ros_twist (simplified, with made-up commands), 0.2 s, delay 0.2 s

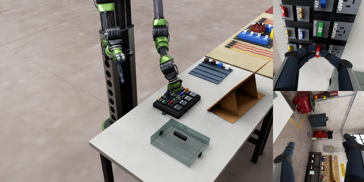R 504 -470 1258, 85 -49 -17, 15 -8 99, 126, tips 0 -75 146, 12 74 147, -12 74 147. L 550 -128 898, -12 -2 -99, 99 10 -12, 12, tips 0 13 144, 12 -15 146, -12 -15 146. Base. Camera 1425 -1189 1966, -61 54 -58, 68 73 -4

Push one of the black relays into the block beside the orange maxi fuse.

right_twist: {linear: {x: 0.000, y: 0.000, z: 0.000}, angular: {x: 0.00, y: 0.00, z: 0.00}}
right_gripper: {position: 0.126}
right_thumb: {thumb_x: 0.000, thumb_y: 0.000, thumb_z: 0.000}
right_index: {index_x: 0.000, index_y: 0.000, index_z: 0.000}
right_middle: {middle_x: 0.000, middle_y: 0.000, middle_z: 0.000}
left_twist: {linear: {x: -0.066, y: 0.220, z: 0.036}, angular: {x: 0.02, y: -0.05, z: 0.53}}
left_gripper: {position: 0.041}
left_thumb: {thumb_x: 0.000, thumb_y: 0.000, thumb_z: 0.000}
left_index: {index_x: 0.000, index_y: -0.006, index_z: 0.003}
left_middle: {middle_x: 0.000, middle_y: 0.000, middle_z: 0.000}
cmd_vel: {linear: {x: 0.000, y: 0.000}, angular: {z: 0.00}}
